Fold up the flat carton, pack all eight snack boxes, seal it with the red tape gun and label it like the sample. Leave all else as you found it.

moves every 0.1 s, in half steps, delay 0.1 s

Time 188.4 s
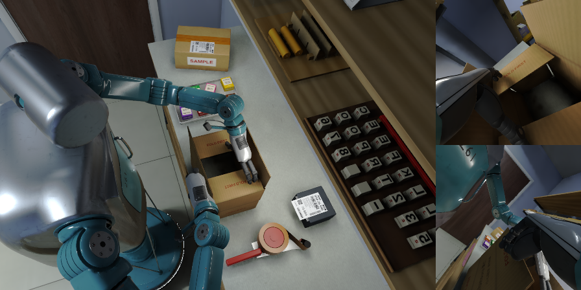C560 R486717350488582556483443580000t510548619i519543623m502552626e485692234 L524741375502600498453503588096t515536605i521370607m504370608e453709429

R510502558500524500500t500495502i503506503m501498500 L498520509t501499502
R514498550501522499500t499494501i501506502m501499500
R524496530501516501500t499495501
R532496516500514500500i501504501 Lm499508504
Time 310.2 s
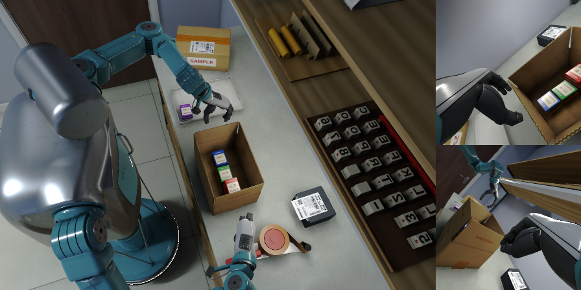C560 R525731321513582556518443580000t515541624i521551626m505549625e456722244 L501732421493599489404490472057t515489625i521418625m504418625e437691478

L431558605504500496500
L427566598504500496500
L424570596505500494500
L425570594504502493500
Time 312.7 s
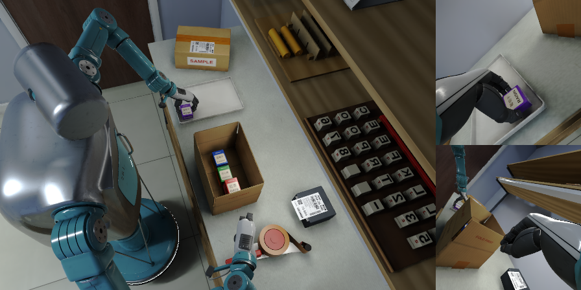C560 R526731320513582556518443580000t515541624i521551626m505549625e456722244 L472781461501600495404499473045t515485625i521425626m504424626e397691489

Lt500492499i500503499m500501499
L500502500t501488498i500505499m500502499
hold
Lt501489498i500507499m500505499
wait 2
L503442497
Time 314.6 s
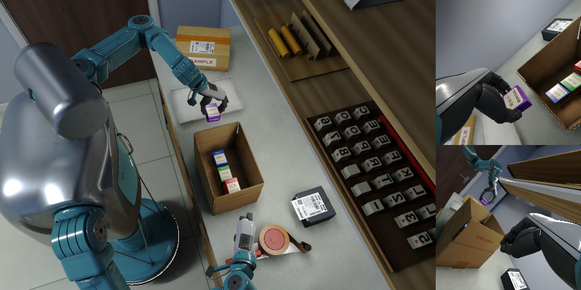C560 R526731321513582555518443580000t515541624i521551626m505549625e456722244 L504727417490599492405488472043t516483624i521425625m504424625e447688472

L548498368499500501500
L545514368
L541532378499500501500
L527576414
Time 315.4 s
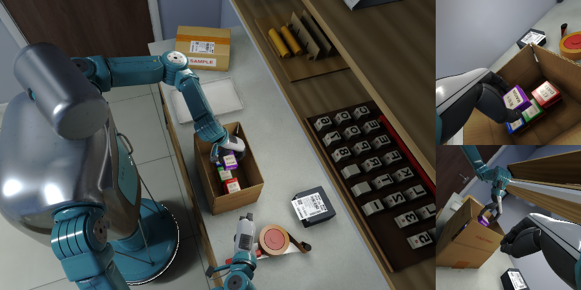C560 R526731321513582556518443580000t515541624i521551626m505549625e456722244 L517750381488599491405486471043t516483624i521425625m504424625e465701443

L499578501
L499556501
L499538501t500492499i500505499m500503499
L500518500t500497500i500502500m500501500
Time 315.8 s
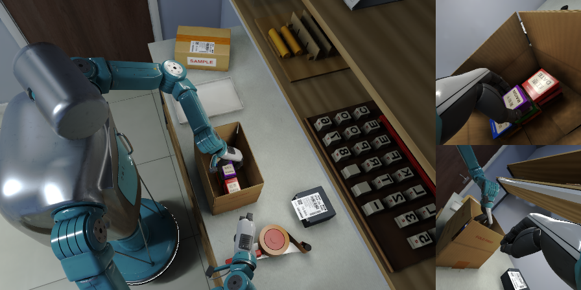C560 R526731321513582556518443580000t515541624i521551626m505549625e456722244 L516765381488599491405486472043t516483624i521425625m504424625e463707443

Lt500501500i500499500m500499500
L500500500t500501500i500499500m500499500
Lt500502500i500498500m500498500
Lt500502500i500497500m500497500
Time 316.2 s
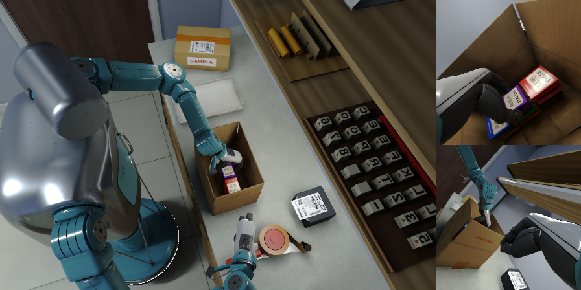C560 R526731320513582556518443580000t515541624i521551626m505549625e456722244 L516767381488599491405486472047t515485624i521423625m504423625e463708442

Lt500505500i500494500m500495500
Li500495500
Lt500502500
hold
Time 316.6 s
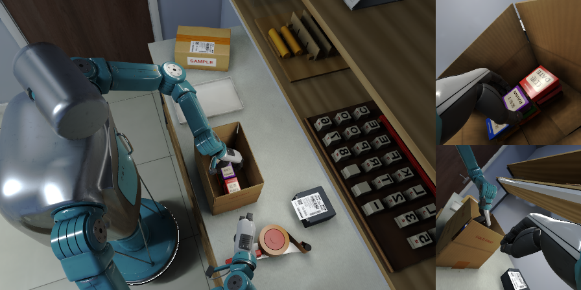C560 R526731321513582556518443580000t515541624i521551626m505549625e456722244 L516767381488599491405486472056t515489624i521418625m504418625e463708442

L500492500
L500444500
L500394500e519448509
L500366500e523430510
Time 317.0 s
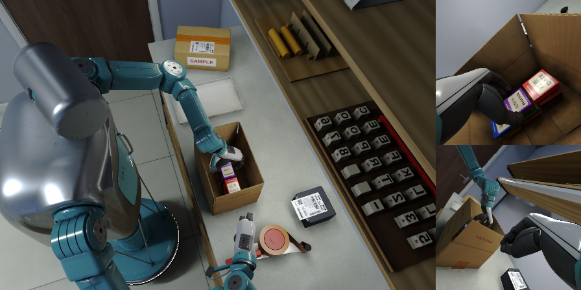C560 R526731321513582556518443580000t515541624i521551626m505549625e456722244 L517756381488599491405486472056t515489624i521418625m504418625e464703444

L499364501500502500500e519430509
L498372509500512497500e508436518
L498390517498526493500t500502500i500498500m500497500
L497430530495542487500t500508500i500492500m500492500
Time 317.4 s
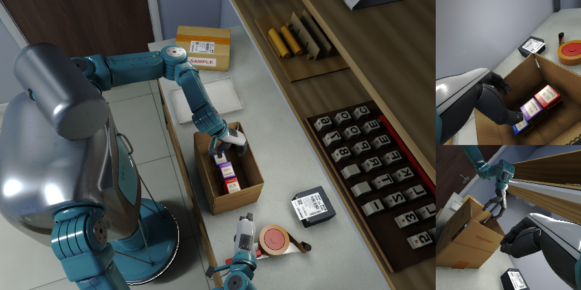C560 R526731320513582556518443580000t515541624i521551626m505549625e456722244 L516729382490599491403489480056t515489624i521417625m504417625e466690448

L495470538494554483500t500513500i500487500m500487500
L496492543495560482500t500517500i500483500m500483500
L496496543495560482500t500518498i500483498m500482499
L495496541492560482500t500518495i500483495m500482496
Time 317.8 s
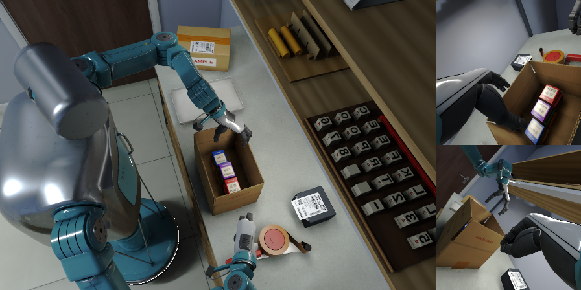C560 R525731321513582556518443580000t515541624i521551626m505549625e456722244 L516725391499599489402501522092t515507624i521399625m504400625e455690464

L495496541492562482500t500517493i500483492m500482493
L495498544493562480500t501518490i500484490m500483490
L495498544493562480500t500518488i500485489m500485490
L496496543493560480500t499514488i500486488m500488490
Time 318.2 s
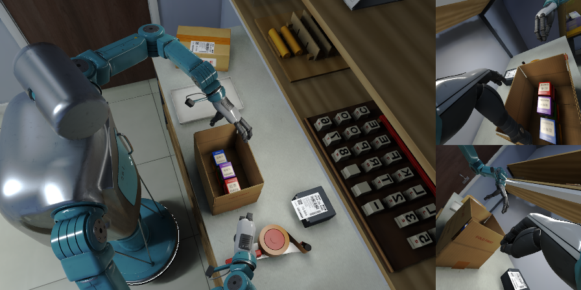C560 R525731321513582556518443580000t515541624i521551626m505549625e456722244 L515724399507598482423516561096t516528615i521380615m504379616e444692474

L496496543493560480500t499508493i500490492m500491493
L496494543493562480500t500504495
L496496540495558482500m500497498
L498496523497538489500
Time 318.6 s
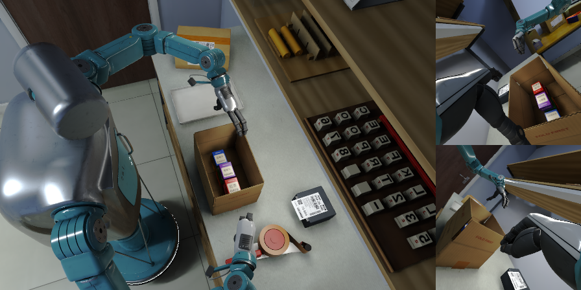C560 R525731321513582556518443580000t515541624i521551626m505549625e456722244 L514723408511596474458528586096t515536606i521370607m504370609e440696476

L499498507498516496500
hold
hold
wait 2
R494520530510488498500 L514522472500506500500
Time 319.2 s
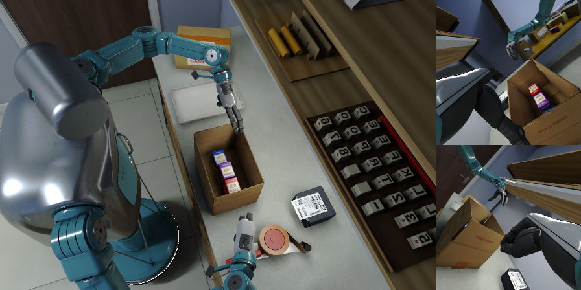C560 R526731321513582556518443580000t515541624i521551626m505549625e456722244 L514722409511596472464530589096t516537606i521370607m504370608e440696475

R489540560518474498500 L525544449499512499500e541518464
R489546568523470499500 L525558452497512500500
R490538559520474499500 L517558469499508499500
R488530549515480498500 L505552486
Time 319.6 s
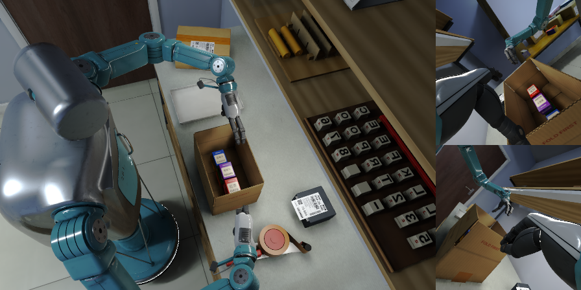C560 R523738332503574567505433574000t515541624i521551626m505549625e460731257 L518731401509595471470531590096t516537606i521370607m504370608e447701468

R492522539513484498500 L501542496
R497514521 L500526500500500500500
hold
hold
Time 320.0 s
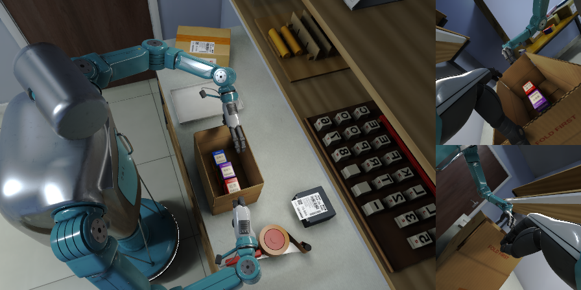C560 R522742339497569572497428569000t515541624i521551626m505549625e462734262 L519739400509595471472531591096t516537606i521370607m504370608e447704467

R500500500
Lt499499501
R498500509 L503502494
R494500522 L505502483
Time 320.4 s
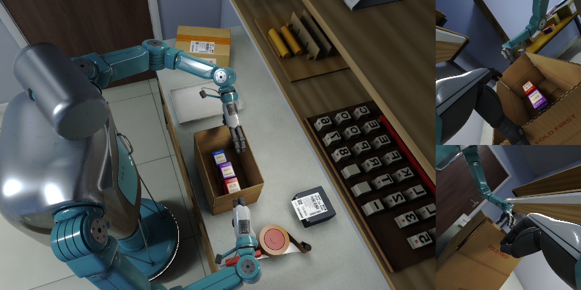C560 R521742339498569572498428569000t515541624i521551626m505549625e462734262 L519739399509595471472530591096t515536606i521370607m504370608e447704467

R490502532 L507502474
R489502536 L509504470500500500500
R488504537 L510508466501500501500
R484512547 L511514453501502501500
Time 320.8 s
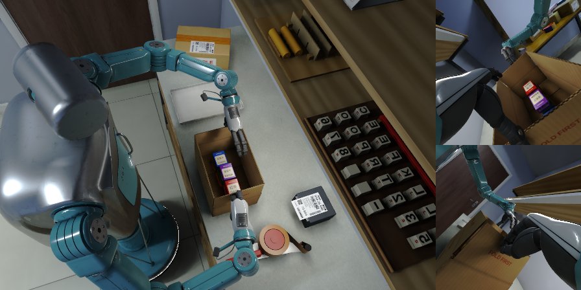C560 R520741344499570572498428570000t513536625i520543622m505544623e461735264 L520739396509596474471528592096t515537605i521370607m504370608e450703465

R481524559t502507498 L513520441499502501500
R476538570i501509504 L512530430497502500500e528510463
R506504503500500500500t502511497m499510505 L504504504499500501500t500496504e499500501
Rt502509498i502513505m499512506
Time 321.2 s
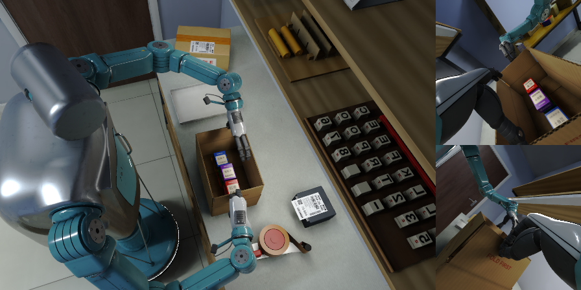C560 R520741345500569572498428569000t513533626i520541622m505542621e461736264 L522738394507598482470519594096t514537605i521370607m504370608e454700462

Rt501505498i502513503m499511504 Lt501497504
Rt501501499i501512502m500507501
Ri502513503m500508502
Rt501501500i501513504m500509503
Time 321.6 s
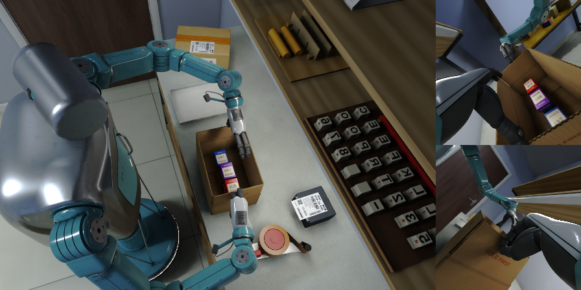C560 R520741345501569572498428569000t513536624i521547622m504549623e461736264 L522738395507598479470522593096t514537606i521370607m504370608e453701463

Ri501514505m500509503 L501508493497498500500
R499498507i501515505m500509503 L504516493507494501500t501496504
Ri500515506m499509504 L508522491517490505500
Rt501501500i500515505m499509504 L510526492520486508500
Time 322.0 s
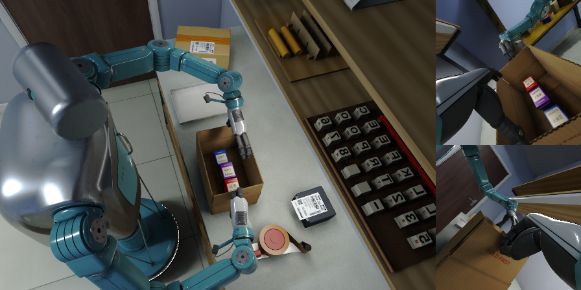C560 R520741345500569572498428569000t514537624i521550623m504553624e461735264 L523739396506599488466513593096t515537606i521370607m504370608e454699462

Ri500516505 L512526492519484509500
Rt501501500m500508503 L511522494513484506500
Rt501501500i501516505 L510516495506484503500
Ri501517505 L508512497499486499500
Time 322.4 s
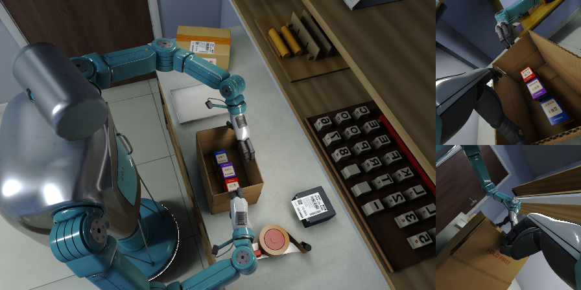C560 R520741345500569572498428569000t514538624i520551624m504555625e461735264 L525742397501600502456499590096t514537605i521370607m504370608e458696459

R501500511t501501500m500507503 L508510497496488499500t502495505
Ri501518504
Rm500501501 L503510500496494499500t503495504
Rt500501500i500507501m500495498
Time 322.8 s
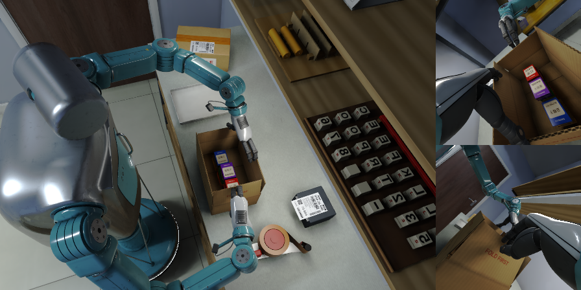C560 R520741346500569572498428569008t515539624i521562627m504561628e461736265 L526742396502600502451499587096t515536607i521370607m505370608e458696459

Ri500505501m500494498 Lt502496503
Ri501503501m500495498 Lm498500500
Ri501501500
R497500503i501500500 L500506500493500499500t503496503
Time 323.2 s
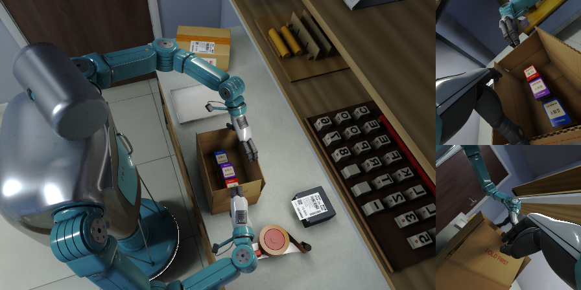C560 R520741346500569572498428569004t515539624i521562628m504555625e461736265 L526742396502600501451500587096t515536607i521370607m505370608e458696459

R489504506500502503500i500498500 L495502493484510496500
R483510509499504504500i500498500 L491498486476518491500m498500499
R485510513i500498499 L488498481470522489500t502496503m500500499
R491510519i500499499 L488500478468524490500
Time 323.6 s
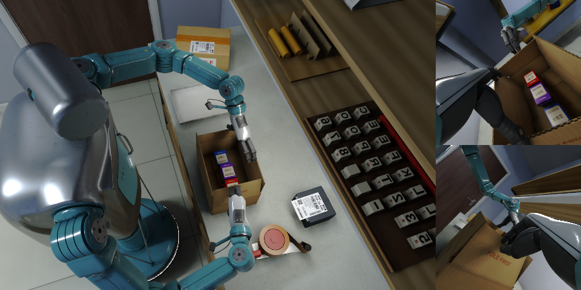C560 R518742347501569572501428569001t515539624i521556626m504554625e459737264 L525741393506599488462513591096t516536606i521370607m503370608e456700460

R496510526500496500500i500500499 L489506476471522490500m501500500
R496514529 L492512476476518491500t501496503
R494520533500496500500i501501500 L499518472
R496526534500496500500 L506526467496500499500t500497502
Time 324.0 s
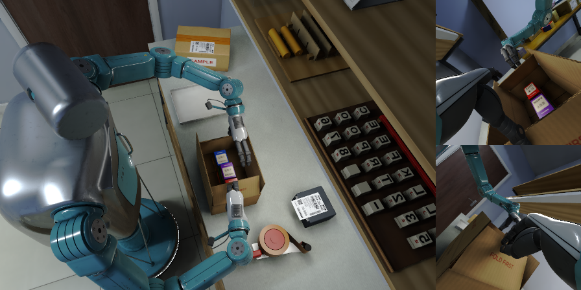C560 R517744353499569572499428569000t515539624i521554625m504554625e460738268 L523742387508596473474529592096t516535607i521370607m504370608e455706458

R496532534499494501500 L507534469501496501500
R497534530i500501501 L506540473503494503500t501498501
R496534526499498499500 L505546477509496502500t501499501e513504480
R495534520i499499500 L505554480514498505500
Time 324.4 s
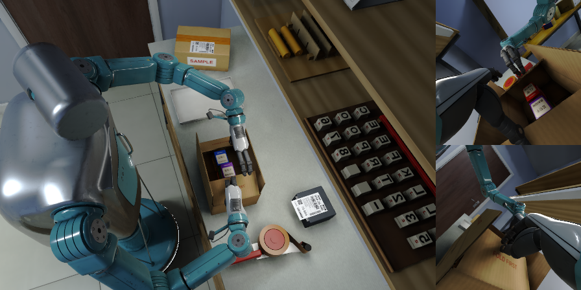C560 R516750359497569572497428569000t515540624i522556626m504554625e461740273 L525749381507597477472524593096t515535607i521370607m504370608e457707453

R496532513 L504556487519500506500t501500501
R498530509 L501558493522500506500t501500500
R498524509t500497501 L501552499519498506500
R499520507 L501546501514498505500t501500500
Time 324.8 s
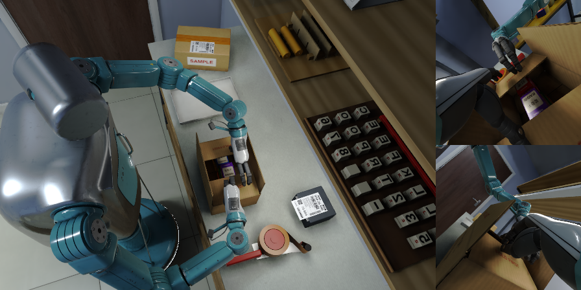C560 R515755361497569572497428569000t515542624i521555625m504554625e460741275 L525760379503600492471509595096t515535607i521370607m504370608e461707447

Rt500496501 L500536503509500502500t501500500
R500496500 L499526504506500503500
R501454499t500495501 L500518506
R504412496t500498500 Lt500501499
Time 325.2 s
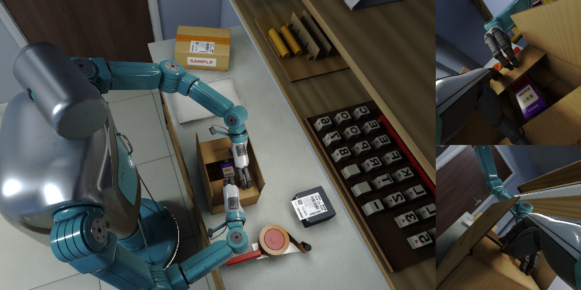C560 R515752361497570572497428570002t515538625i521555625m504554625e460741275 L525764380501600496471504596096t516535607i521370607m504369606e462708444

R501394496t500501500 L499512504m500501502
R491398498499500501500e524472468 Lt500502499
R458420505492500500500 Lm500501503
R424448512486500501500 Lm500502503
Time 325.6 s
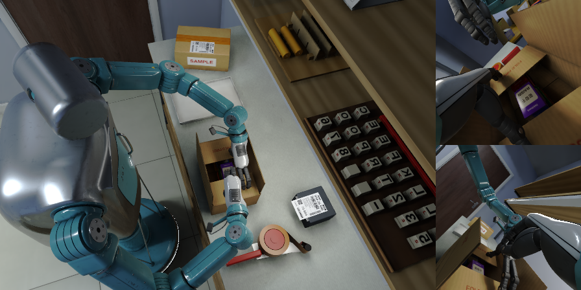C560 R512732361497572569497431572001t515539625i521555625m504554625e464735268 L525764380501600495471505595096t516536606i521370607m504368607e462708445

R403476517484500499500
R399496519482500499500
R409516517483498501500 Lt499501499
R428532513487498502500 Lm500503503
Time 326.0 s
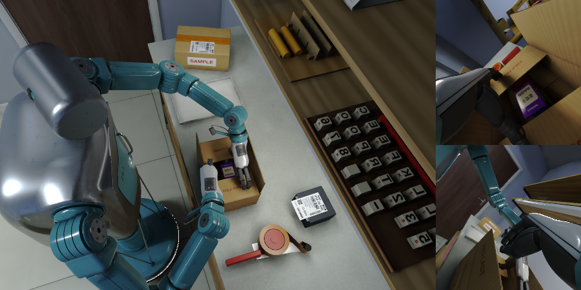C560 R492731364498580560497440580000t515539625i521555625m504554625e461734261 L525764380502600495471505595096t516536606i521370607m504368608e462708445

R461544507 Lm500504503
R487546502497500500500 L499510504504500501500t499500499
R500532500
Lm500504502
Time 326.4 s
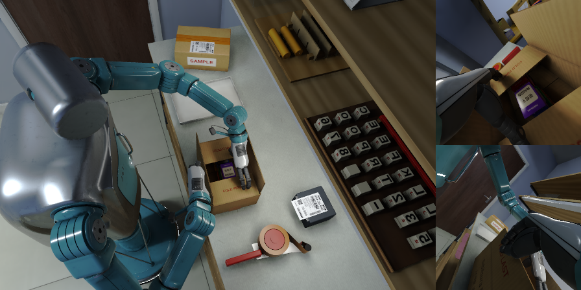C560 R486739365497582557497443582000t515539625i521555625m504554625e456736260 L525764380502600495471505595096t515537605i521370607m504368608e462708445

Lm500505502
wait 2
Lm500505503
R503500503 L499510504t499501499
hold
Lm500506504
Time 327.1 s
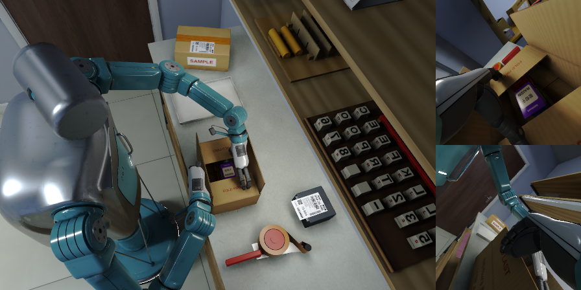C560 R486739365497582557497443582000t515539625i521555625m504554625e456736260 L525764379502600495470505595096t515537605i521370607m504369607e462708445

hold
hold
hold
R513500509500506500500
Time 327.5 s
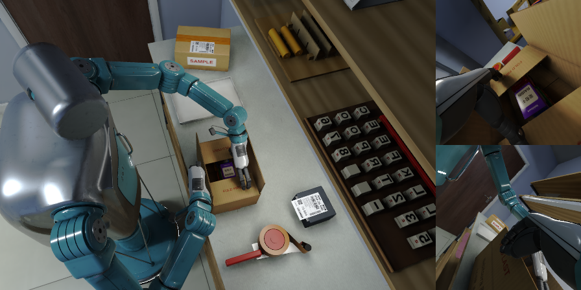C560 R487739365497582557497443582000t515539625i521555625m504554625e456736260 L525764379502600495470505595096t515537605i521370607m504369608e462708445

R525500517500510500500
R528498517500512500500 Lm501506504
R525498512500512500500
R524500509500514500500
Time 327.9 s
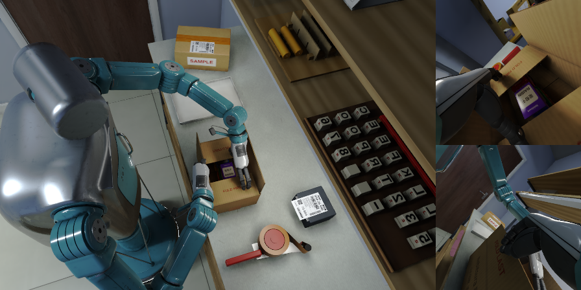C560 R491739368502582557503443582000t515539625i521555625m504554625e458737263 L525764379502600495470505595096t515537605i521370607m504369608e462708445

R529504507500514500500 Lm500507503
R534508510501516499500 Lt500501500
R540512509501520499500
R539522508500522500500m500501501
